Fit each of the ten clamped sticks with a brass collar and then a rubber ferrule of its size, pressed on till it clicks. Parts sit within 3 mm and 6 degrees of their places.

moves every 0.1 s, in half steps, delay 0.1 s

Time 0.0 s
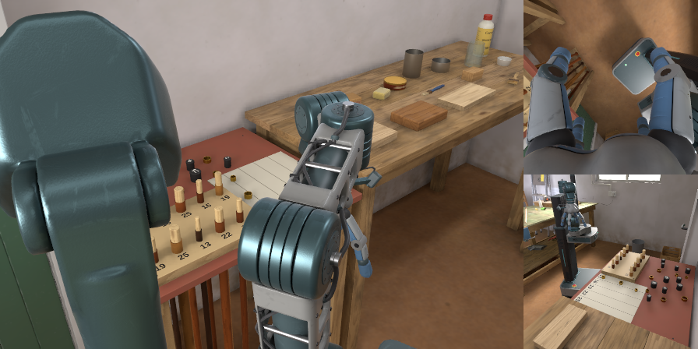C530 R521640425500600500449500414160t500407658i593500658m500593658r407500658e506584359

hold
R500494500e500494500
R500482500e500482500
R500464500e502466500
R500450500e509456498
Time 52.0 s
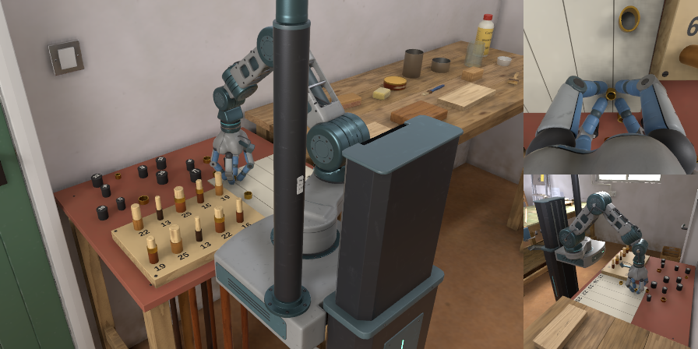C530 R472697585500600500401500511023t500480657i523500657m500523657r479500657e509583546

Rt500505500m500496500r505500500
Rt500505500i496500500m500496500r505500500
R498498500t500505500m500496500r505500500
R499480498t500500499i496500501m500501500r505500500
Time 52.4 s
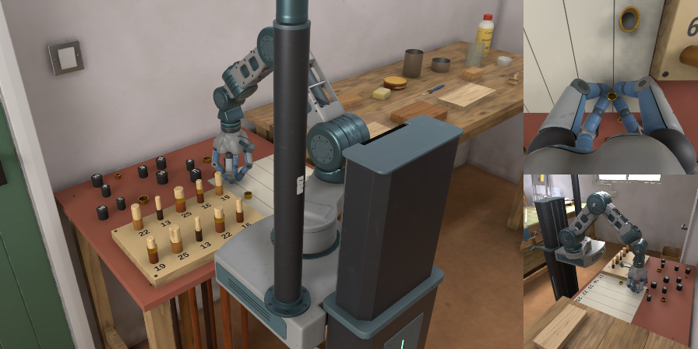C530 R472697585500600500401500511016t500485658i519500657m500520658r483500658e509583546

R497454493t500499500i496500501r500500499
R495424476t500506497i494500497m500492496r507500496
R492408457t500514494i482500490m500479490r519500489
R487412433t500521488i472500481m500469482r530500481
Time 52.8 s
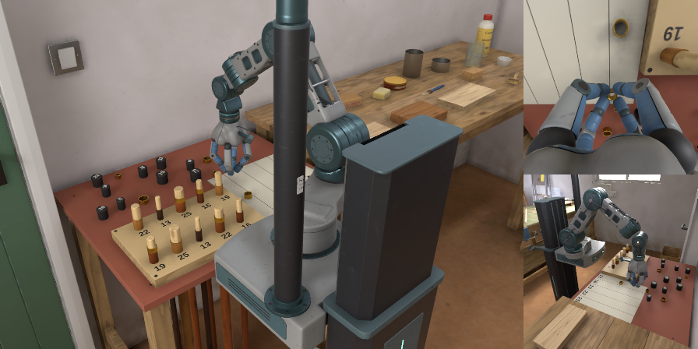C530 R471683580499600500401499511013t500487657i517500657m500519657r485500657e513576539

R483426416t500521487i470500479m500468479r532500478
R480442403m500467479r530500480
R478454394t500519488
R477464390
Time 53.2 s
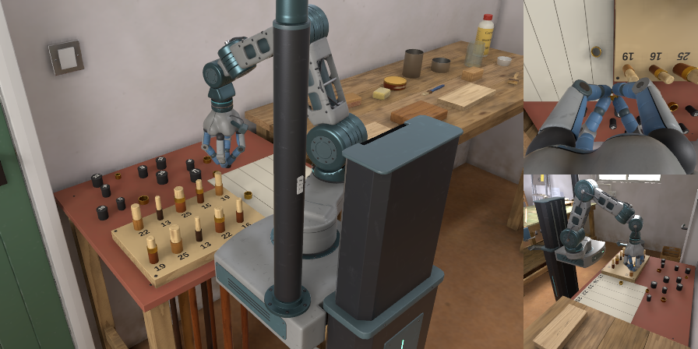C530 R468671564499600501401499511011t500489656i517500657m500519657r487500656e518570529

R477472388
R478480386
R478486384
R476492383
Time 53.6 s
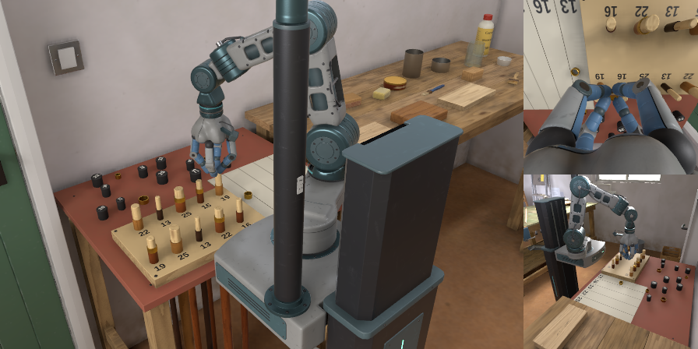C530 R463666541499600501401499511011t500489656i517500657m500518657r487500656e523566520

R476498383e494502480
R476506385i471501480m501467478r529501480
R479512388
R479518405
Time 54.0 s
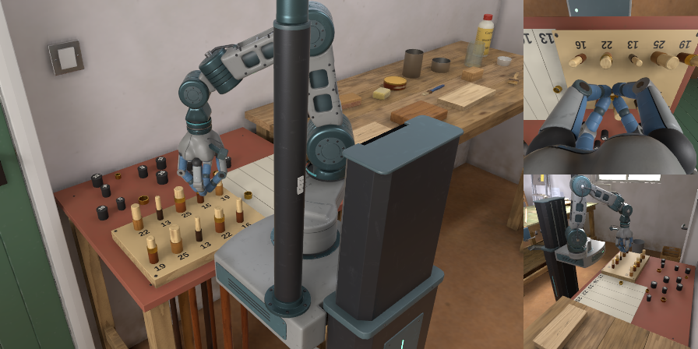C530 R458666515500600501401499511011t500489656i517500657m500518657r487500656e521566515

R485522426
R491520453i471501481m501466478r528501481
R496516474t500518489i471501481m501466478r528501481
R498512489i471501481m501466478r528501481
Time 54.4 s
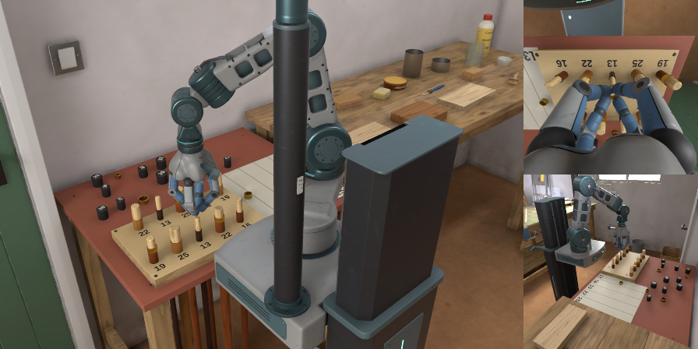C530 R455670504500600500401500511011t500489656i517500657m500518657r487500656e516566514

R499508498i471501481m501466478r529501481
Ri471501481m502466478r528501481
Ri471502481m502466478r528502481
Ri471502481m502466478r528502481
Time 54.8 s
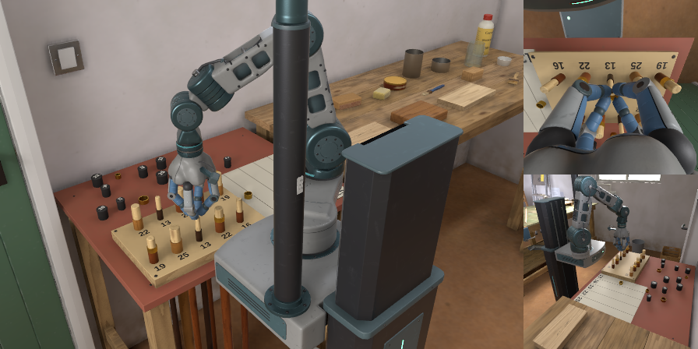C530 R455671503500600500401500511011t500488656i517500657m500518657r487500656e515567513

Ri471502481m502466478r528502481
Ri471502481m502466478r528502481
R504502501t501518489i471502481m502466477r528502480
R508504502500500502500t501518489i471502481m502466477r528502481
R510508502499500504500t501518489i471502481m502466477r528502481
R506512501t501518489i471502481m502466477r528502481
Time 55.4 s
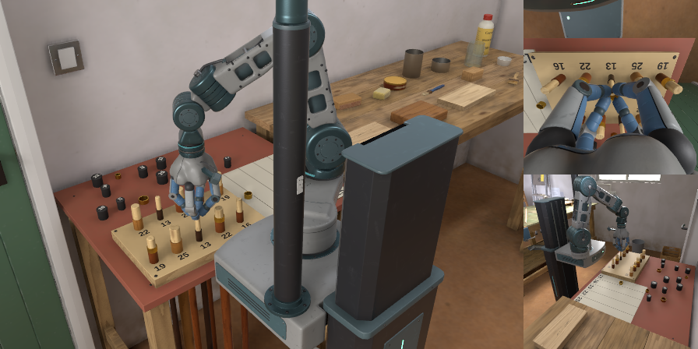C530 R456672503498600500401498511011t500488656i517500657m500518657r487500656e516567513

R502522500t501518489i471502481m502466477r528502481
R498532500t501518489i471502481m503466477r528502481
R500538500t501518489i471502481m503466477r528502481
R502536500t501518489i471502481m503466477r528502481
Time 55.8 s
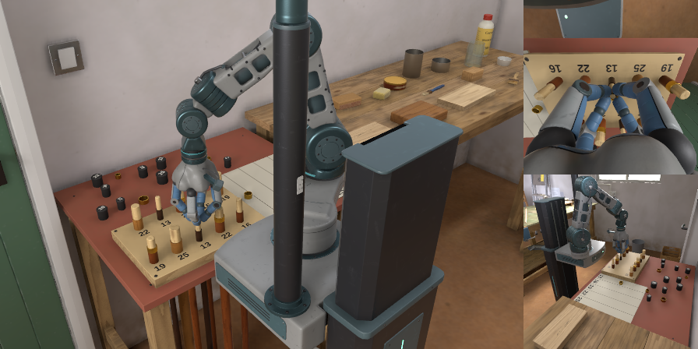C530 R456677503498600499401498511011t500488656i517500657m500518657r487500656e514567513

R502528500t501518489i471502481m503466477r528502481
R500518500t501518489i471502481m503466477r528502481
R500510500t501518490i471502481m503466477r528502481
Rt501518489i471503481m503466476r528503481
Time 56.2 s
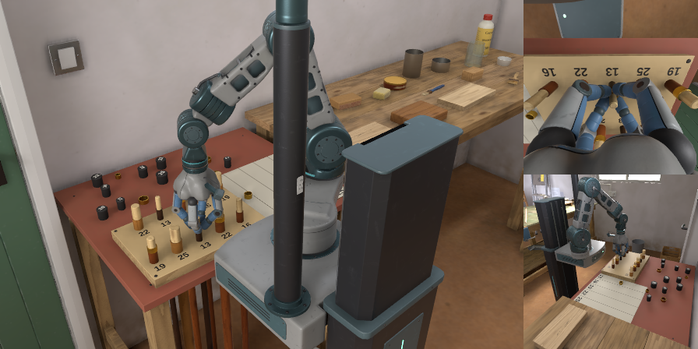C530 R456682503498600499401498511011t500488656i517500657m500518657r487500656e510568512

Rt501518489i471503481m503466476r528503481
Rt501518489i471503481m503466476r528503481
Rt501518489i471503481m503466476r528503481
Rt501514492i478502487m502473484r521502487
Rt500505497i492501496m501490495r508501496
R500498500t500499500i501500500m500501500r499500500
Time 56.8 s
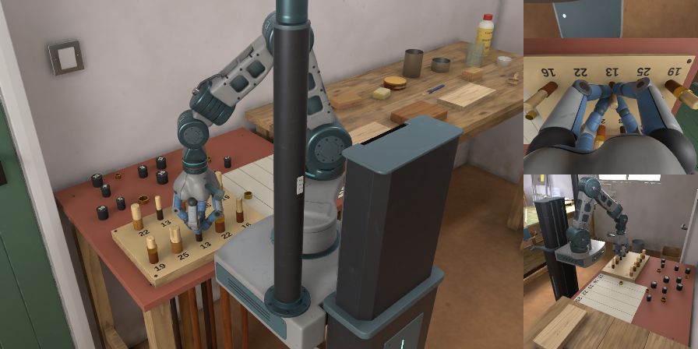C530 R456683503498600499401498511011t500488656i517500657m500518657r487500657e510568512

Rt500497500i503500500m500503500r497500500
R500494500t500495500i505500500m500505500r495500500
R500474500t500490500i508500500m500507500r491500500
R501448502t500491501i505500500
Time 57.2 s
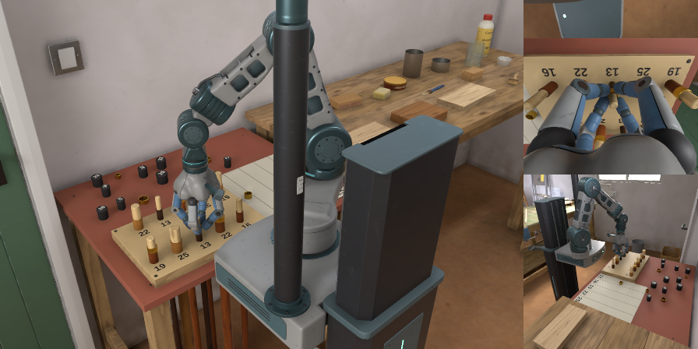C530 R456682503498600499401498511018t500485656i521500657m500522657r484500657e510568513

R500424516i501500500m500501500
R500414535m500498500
R499432566
R499458590500500498500
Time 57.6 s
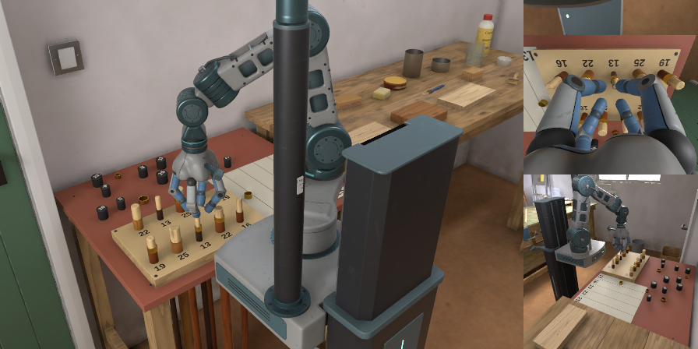C530 R457668507497600499401498511030t500476657i524500657m500526657r476500657e520566515

R501484607
R500498611
R500510611
R501518609
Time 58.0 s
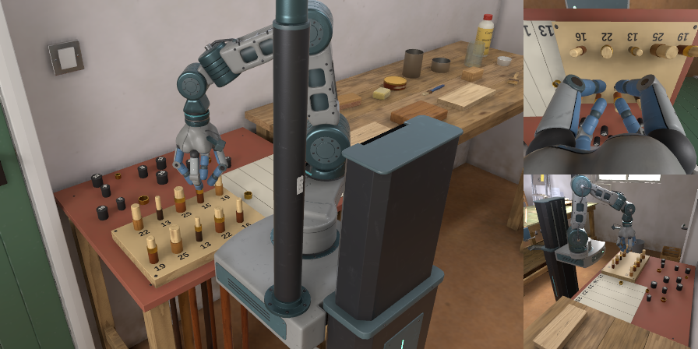C530 R457663530498600499401498511029t500476657i524500657m500524657r476500657e521566519

R501524609502500499500
R501526609e471522536
R501530607
R504532606
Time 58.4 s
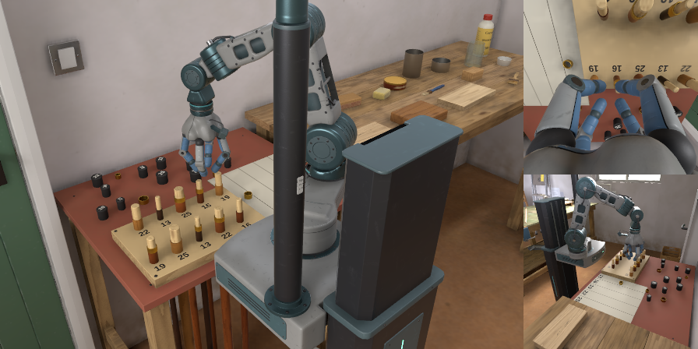C530 R457668553499600499401499510029t500476657i524500657m500524657r476500657e514570526

R500536605
R498540604
R498544602
R502548597502500499500
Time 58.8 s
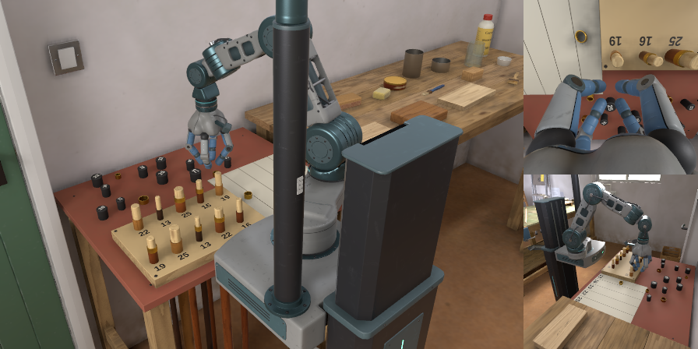C530 R457674571499600499401499510029t500476657i524500657m500524657r476500657e509574535

R501548584
R498544567
R498536545
R498526526
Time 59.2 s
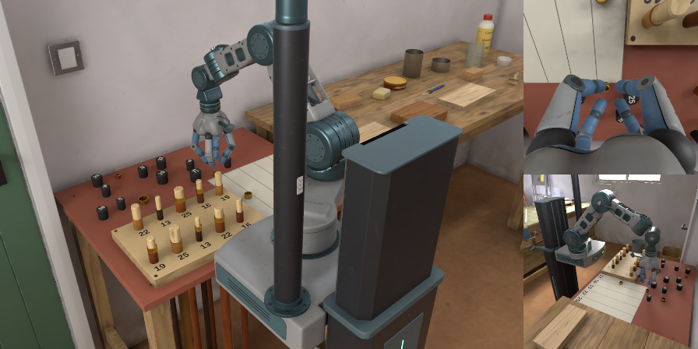C530 R458685591500600499401500510029t500476657i524500657m500524657r476500657e502584548

R500516510
R499508504
R500504500
hold
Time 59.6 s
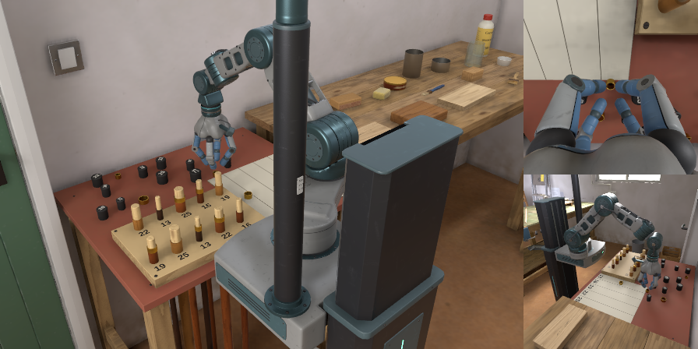C530 R458688593500600500401500510029t500476657i524500657m500524657r476500657e501585549

hold
hold
R500522498
R500544498
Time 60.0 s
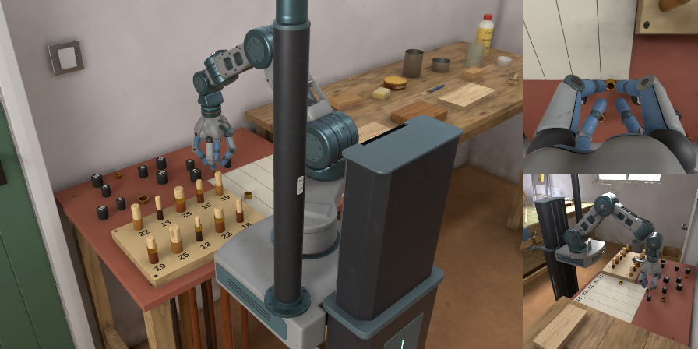C530 R458688593500600500401500510029t500476657i524500657m500524657r476500657e501585549

R500548498
R500534502
R495518513
R488508524
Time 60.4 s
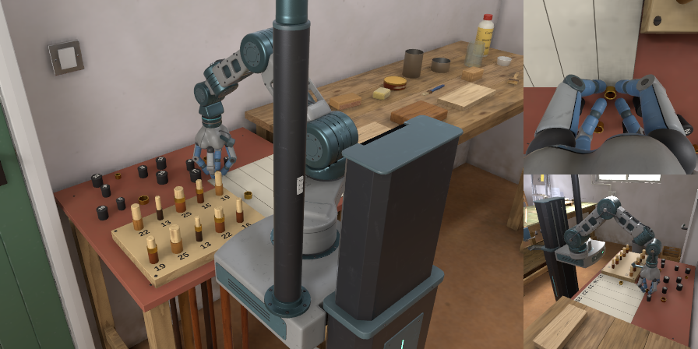C530 R458697593500600500401500510029t500476657i524500657m500524657r476500657e498588551

R484504531e490520516
R487506530e492520515
R494504515e499510506
R500502498
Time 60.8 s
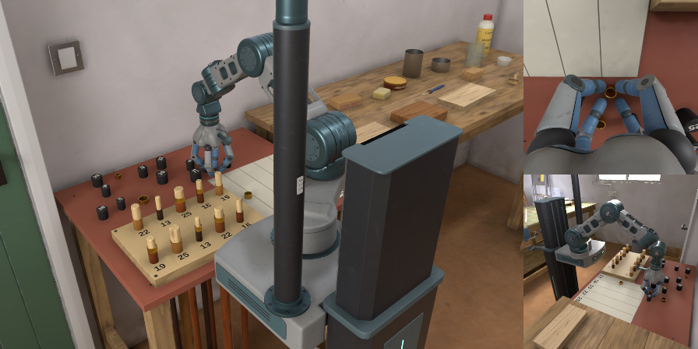C530 R455697599500600500401500510029t500476657i524500657m500524657r476500657e496592555

R502502492
hold
hold
hold
R505502495t500504500i496500500m500496500r504500500
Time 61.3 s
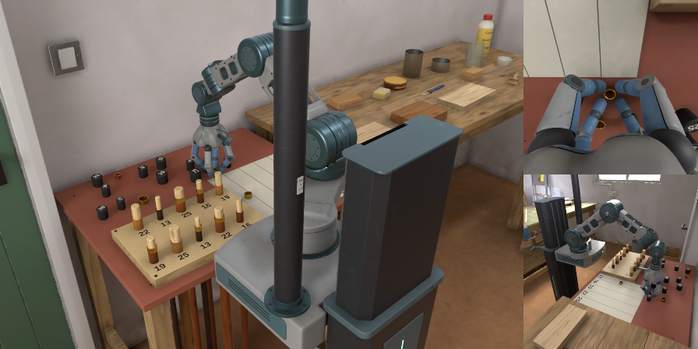C530 R455698598500600500401500510028t500476657i524500657m500524657r476500657e496592555

R506502491
R506502491t500504500i496500500m500495500r504500500
Rt500504500i496500500m500495500r504500500
Rt500504500i496500500m500496500r504500500
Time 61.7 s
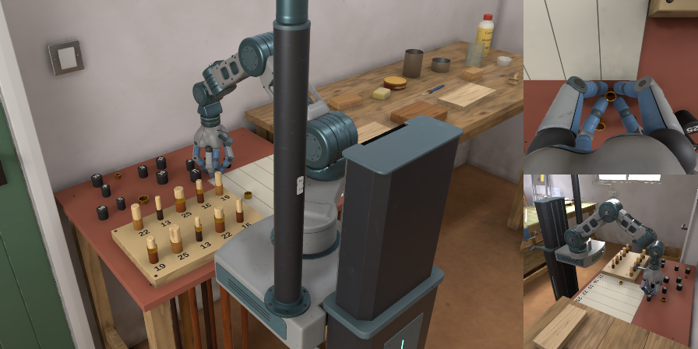C530 R456697597500600500401500510019t500481657i519500657m500519657r480500657e497591554

R500498498t500499500i496500500m500501500r502500500
R500482498t500504498i495500497m500493497r506500497
R501458494t500512494i483500490m500481490r518500490
R507432477t500519489i473500482m500470482r529500482
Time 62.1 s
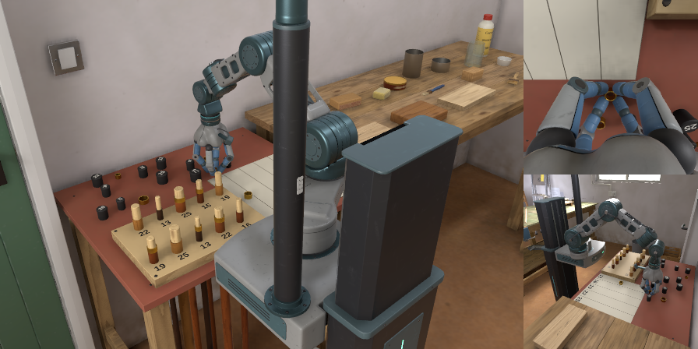C530 R456694596500600500401500510016t500482657i517500657m500518657r482500657e498589553

R514418456t500520488i471500481m500469480r531500480
R521422437
R527434422
R529448412
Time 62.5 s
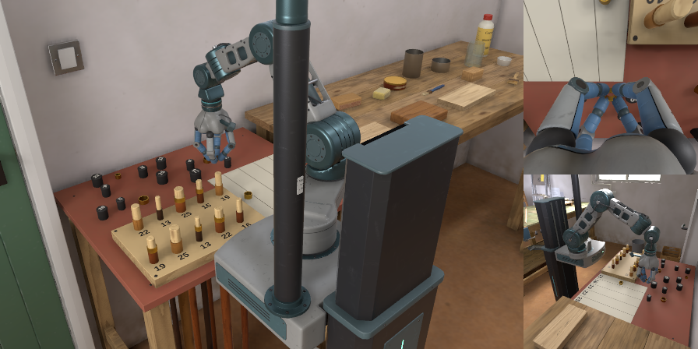C530 R459680587500600500401500510014t500484656i516500656m500517657r483500657e504581545

R532456407
R531464403
R531470403
R532476401
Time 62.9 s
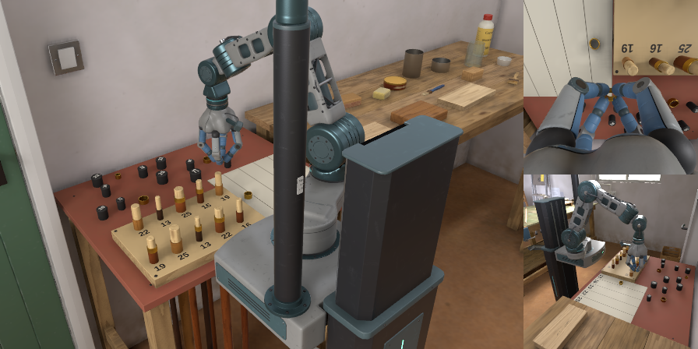C530 R466670565500600501401499510014t500484656i516500656m500517657r483500657e518570528

R534480399
R535486397
R535490397
R533496397
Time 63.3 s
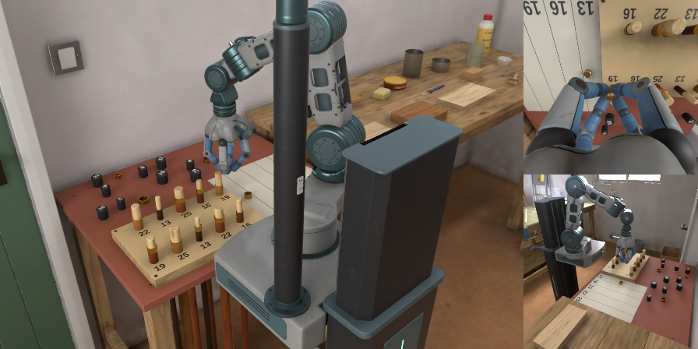C530 R473667544500600501401499511014t500484656i516500656m500517657r483500657e530565517

R532502401
R529510414e537498476
R522516433
R514518456
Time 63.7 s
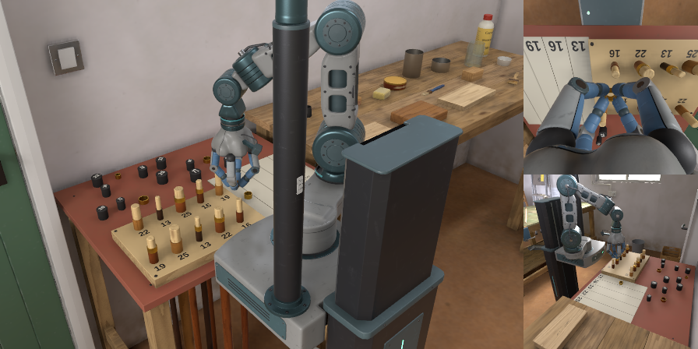C530 R479668528500600501401500511014t500484656i516500656m500517657r483500657e538565513

R506516477
R502510490
R503506495
Rt500518490m500469479
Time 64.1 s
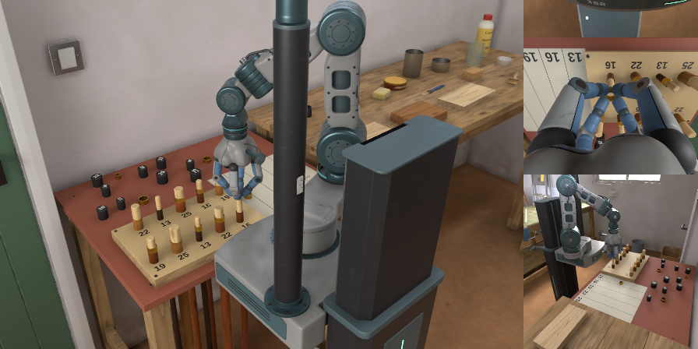C530 R480671523500600500401500510014t500484656i516500656m500517657r483500657e538565512

hold
hold
R500504502501500502500
R500510502503500505500
R502514500
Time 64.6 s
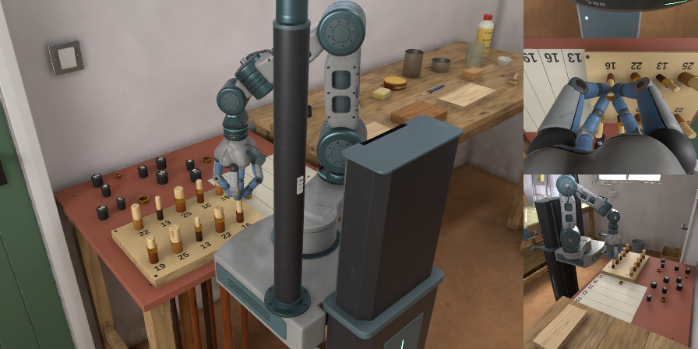C530 R480672523499600500401499510014t500484656i516500656m500517657r483500657e538565512

R502516499
R500526500
R500538500
R500540500
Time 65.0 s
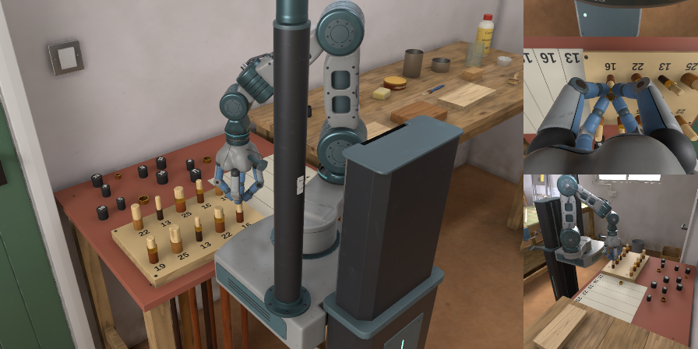C530 R480675523498600501401498510014t500484656i516500656m500517657r483500657e537565512

R500532502
R500522502e484506496
R500514502e492506492
hold
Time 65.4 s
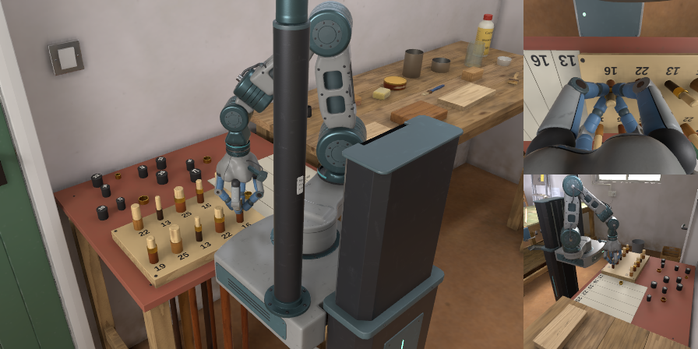C530 R480682523498600501401498510014t500483656i516500656m500517657r483500657e531566513

hold
hold
Rt500509495i485500492m500483491r516500491
R500500502t500501500i501500500m500501500r501500500
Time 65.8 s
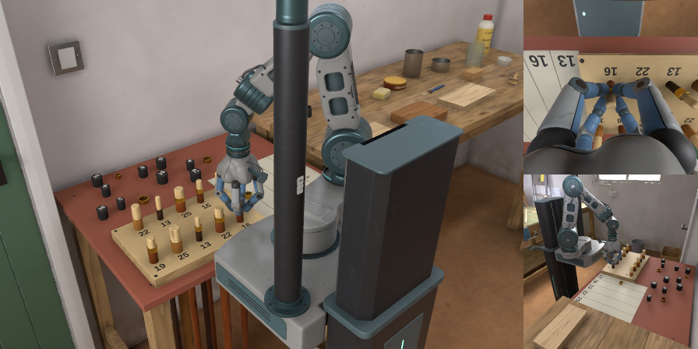C530 R480683523498600501401498510015t500483656i517500656m500517657r483500657e531566512

R500498500t500498500i502500500m500502500r498500500
R500494500t500496500i504500500m500504500r496500500
R500476500t500490500i510500500m500511500r489500500
R499450504t500488500i511500500m500511500r489500500
R501428515t500492501i508500501m500508500r492500500
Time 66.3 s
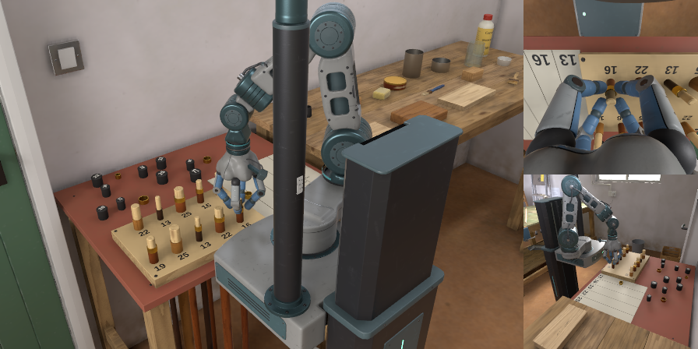C530 R480679523498600501401498510030t500475657i524500657m500525657r476500657e533566512

R503422531
R506446561499500498500
R508480588
R509512601
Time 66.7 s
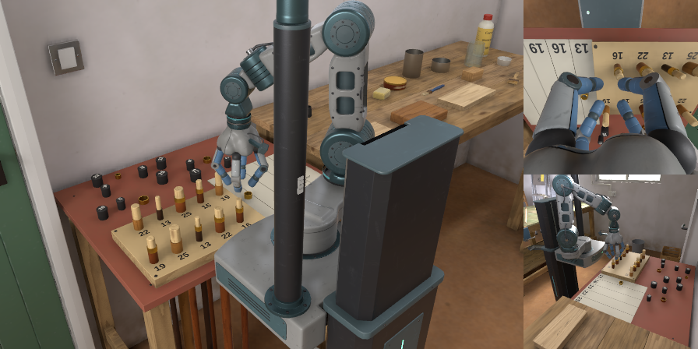C530 R481667535498600500401498510041t500470657i530500657m500530657r470500657e540565511

R509532599
R511550593500500498500
R509560584
R507564567
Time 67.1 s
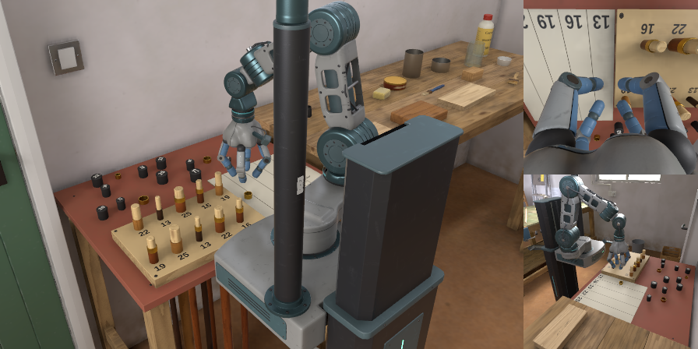C530 R483674552499600499401499510041t500470657i530500657m500530657r470500657e533566517

R505560547
R504548528
R501534513
R499520504
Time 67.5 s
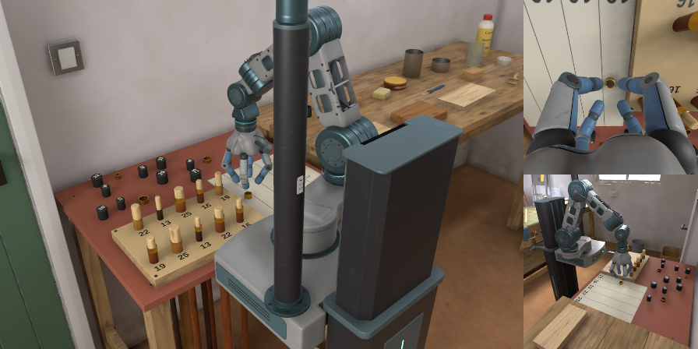C530 R484685561499600500401500511041t500470657i530500657m500530657r470500657e525570527

R500510500500500498500
hold
hold
hold
